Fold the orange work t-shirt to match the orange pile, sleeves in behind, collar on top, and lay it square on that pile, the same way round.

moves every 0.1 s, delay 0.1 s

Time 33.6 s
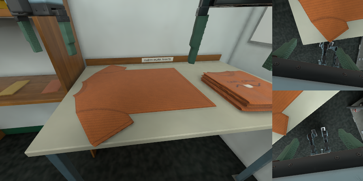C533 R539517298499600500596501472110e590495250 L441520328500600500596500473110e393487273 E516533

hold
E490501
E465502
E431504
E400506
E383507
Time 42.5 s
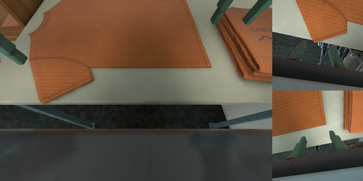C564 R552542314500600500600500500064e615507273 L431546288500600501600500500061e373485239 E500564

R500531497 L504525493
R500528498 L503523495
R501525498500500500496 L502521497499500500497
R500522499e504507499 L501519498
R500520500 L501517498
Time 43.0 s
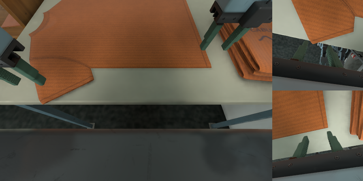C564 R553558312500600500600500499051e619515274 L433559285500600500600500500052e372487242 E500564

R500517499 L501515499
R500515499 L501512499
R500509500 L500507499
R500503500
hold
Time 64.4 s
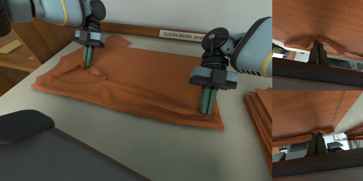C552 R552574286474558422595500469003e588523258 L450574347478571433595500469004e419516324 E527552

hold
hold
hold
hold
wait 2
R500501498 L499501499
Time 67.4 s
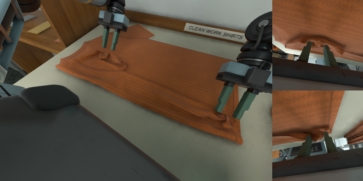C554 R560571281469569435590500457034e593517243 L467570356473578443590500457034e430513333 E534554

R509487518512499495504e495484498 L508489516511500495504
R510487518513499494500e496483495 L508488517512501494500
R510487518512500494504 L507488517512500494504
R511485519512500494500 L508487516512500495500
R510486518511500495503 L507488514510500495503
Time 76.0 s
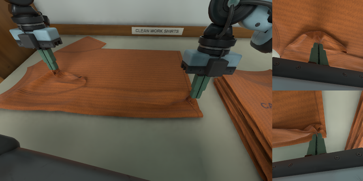C552 R542568299498594466600500496002e604521268 L421568331499597476600500495002e377505279 E512552

R503501507486500500500e484497509 L500501508487500501500
R503501506488500500500e484494508 L500501507488500501500
R503502506489501500500e486494506 L499503507489500501500
R502503506490501500500e485496507 L500504507490500501500
R502503505491500501500e487499506 L500504506490500500500
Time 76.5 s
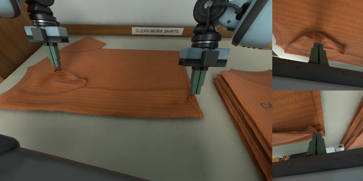C552 R544569303497583444600500495002e595521274 L421569335498589454600500495002e389507291 E512552

R502503504491500501500e487502507 L499504505491500500500
R502502504492500500500e487502507 L499503505492500501500
R502503503493500500500e489502505 L500503504493500501500
R501504502494500500500 L501504503494500500500
L501503502496500500500
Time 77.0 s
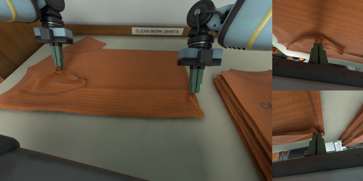C552 R545570305497574432600500495002e588520277 L421570337497580440600500495002e398511298 E512552

R500499501499500500500
hold
hold
L499500500
hold
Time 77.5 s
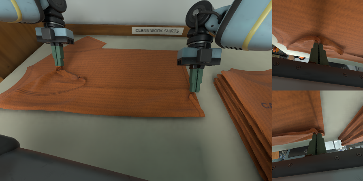C552 R545570305497572431600500495002e586521278 L421570338497579438600500495002e400513299 E512552

hold
R501501500 L500501502
R502503502499500500500 L500502505
R504505503e497501502 L500503507
R504506503499500500500 L500503509
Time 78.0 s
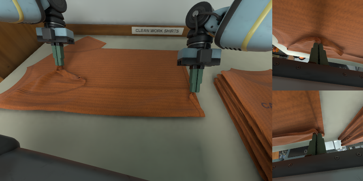C552 R545571305497571430600500495002e586522278 L421571339497579439600500495002e400514300 E512552

R504505503499500500500 L500503509
R505506503e497502503 L500504509
R504505503499500500500e495499502 L500503509
R503504503499500500500e495500502 L500503508
R502503502e497499502
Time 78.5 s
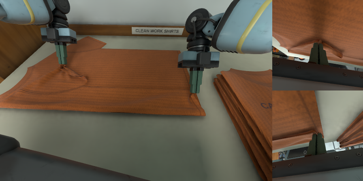C552 R548575307496570429600500495002e585523279 L421573344497579439600500495002e405518303 E512552

Re499500500 L500501501
hold
hold
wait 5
R501500500500500500516 L500500500500500500516
hold
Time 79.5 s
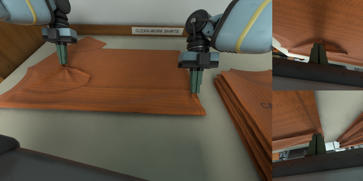C552 R548575307497570428600500495002e584523279 L421573345497579439600500495002e407518304 E512552

hold
hold
R499499501 L500499502501500500500
R500498505503500500500 L500498504504500500500
R500496509506500500505 L501496507508500500505
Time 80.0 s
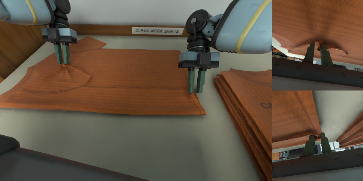C552 R548575307497570428600500495018e584523279 L421573345497579439600500495018e407518304 E512552

R501494510509500499500 L501495508510500499500
R500493511510500499503 L501493509511500499507
R500491511511500499500 L500492508512500499500e486489491
R500489511512500500500 L500490508513500500500e484488488
R499487509512500500500 L500489507514500500500
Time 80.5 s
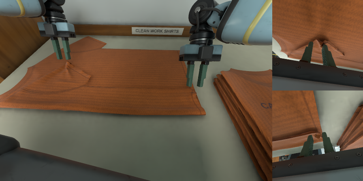C552 R548572313497580440600500495026e584518278 L421570349498589454600500495026e402513300 E512552

R497486507512500499503 L501488506513500499503
R495486506513500499500 L500487505512500499500
R494486505512500500500 L500488504511500499500
R494487504509500500500 L500489502510500499500
R495490502506500500500 L500491501507500500500
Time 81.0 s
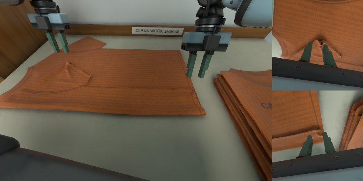C552 R547565316498591458600500495029e588510273 L421564352499597474600500495029e394506294 E512552

R497495501504500500500
L500499501501500500500
hold
L500500500
R499500499499500500507 L499500496499500500507
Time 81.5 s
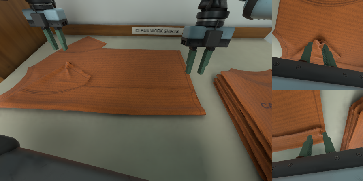C552 R545561317498594466600500495029e588507272 L421561352499599483600500495029e392504291 E512552

R495500496498500500500e496498501 L496500489498500500500
R491501493497500500508e495497501 L493500481497500500510
R488501491497500500500 L491501475495500500500
R487502490496500500510 L491501472494500500509
R487502490496500500500 L491502472494500501500
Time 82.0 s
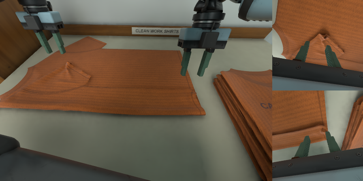C552 R542562315498593463600500495043e587507272 L419562345499598478600500495044e387504287 E512552

R487503490496500500511 L491501471494500501511
R486504490495500500500 L490502470493500500500
R486504490495500501511 L490503472493500500511
R487505490495500501500 L491504473492500500500
R489506491495500500507 L492505474492500500507
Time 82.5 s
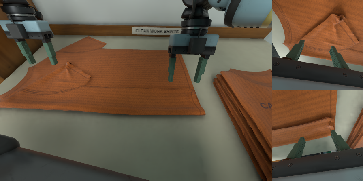C552 R535564310498590456600500495071e584509275 L414563331499595469600500495071e378505280 E512552

R489507492495500500500 L493506477493500501500
R490509493497500500504 L493508479495500501504
R491512493498500500500e496504503 L494512480496500500500
R492513494498500500504e496503502 L495514483496500500504
R494512495498500500500 L496515487496500500500
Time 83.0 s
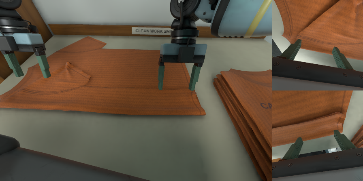C552 R529568305498586449600500496086e581511277 L410567317498590457600500495086e371509275 E512552

R497512497 L497514491497500500500
R499511498499500501500 L499512495
R500509499 L500509497499500500500
R500508500500500500500 L500507498
R500506500 L499506499
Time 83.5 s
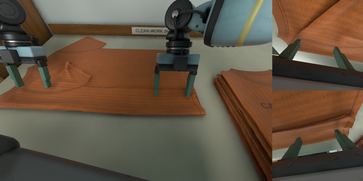C552 R527574303497585447600500496090e581514278 L408574312498588453600500495090e369512274 E512552

hold
hold
hold
R500501500 L501502500
R500503500 L501504500
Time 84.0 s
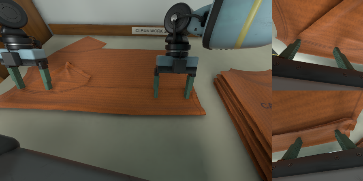C552 R527576303498585447600500496090e581515278 L408575312498588453600500495090e369513274 E512552

R500505500 L500505500
R500505500 L500504500
hold
L500501500
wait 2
R500501498 L500500499
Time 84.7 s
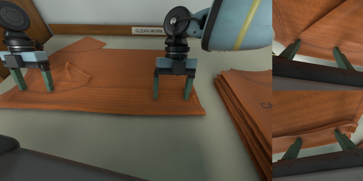C552 R527577303498585447600500496090e581516278 L408578312498588453600500495090e369513275 E512552

R500501496 L500501497
R500501493 L499501494
R500501491 L499501491
R500501488 L499500488
R500501486e506494496 L500500486
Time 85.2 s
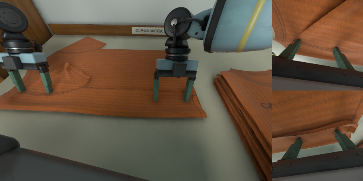C552 R527577301498585447600500496090e582515278 L408578310498588453600500495090e368514273 E512552

R499501484 L499500485
R499501483 L499500484
R500501484 L499500485e490511489
R500501486 L499500487
R500501491 L500501492
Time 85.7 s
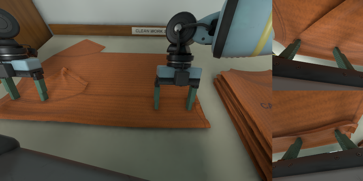C552 R526577293498585448600500496090e586513275 L408578302498588453600500495090e363518267 E512552

L500501497
hold
hold
R500501494 L500500495
R499501489 L499500490
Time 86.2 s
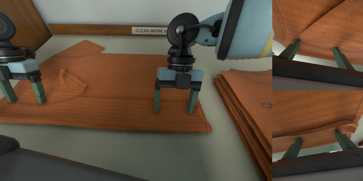C552 R526577291498585447600500496090e587513275 L408578300498588453600500495090e362519266 E512552

R499501485e504494496 L499500486
R500501484 L499500484
R500501482 L499500482
R499501480 L499500481
R499501478 L499500480
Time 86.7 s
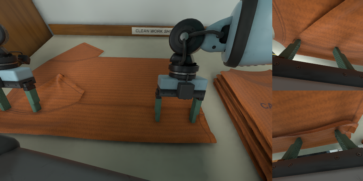C552 R526578283498585447600500496090e590511273 L407578292498588453600500495090e358524261 E512552

R499501477 L499500478
R500501477e506494494 L499500477
R499501478e505495495 L499500479
R500501483e504496496 L499501484
R500501489 L499501490
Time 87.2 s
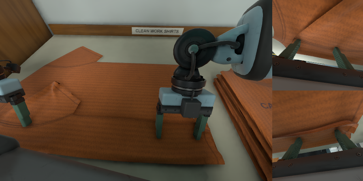C552 R525578271498585448600500496090e593509270 L407578280498588453600500495090e353536253 E512552

R500501491 L500500493
R500501492 L501500493
R500501492 L500500493
R500501492 L499500493e498507495
R500501491 L500500491
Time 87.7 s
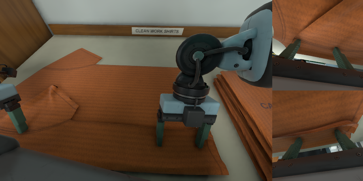C552 R525578267498585447600500496090e595508269 L407578276498588453600500495090e352541251 E512552

R500502489e504505499 L500501490e498505493
R500501489e506510500 L499501489e497501492
R500501489e506508499 L499500488e496494490
R499501486 L499500486e497495488
R499501484 L499500482e497498486
